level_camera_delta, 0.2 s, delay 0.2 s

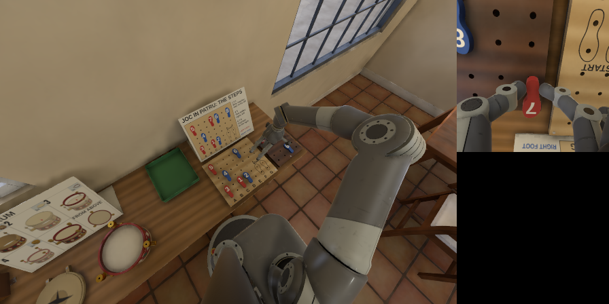R 245 822 475, -2 100 -1, -80 -2 -60, 17, tips 0 -22 176, 30 113 167, 0 19 178, -30 113 166. Base. Head 56 62. Camera 1687, 0 89 46, 100 0 0

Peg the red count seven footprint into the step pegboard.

R429477473500500500485t500503499i500496502m500496499r500497502 B500500500 E499500
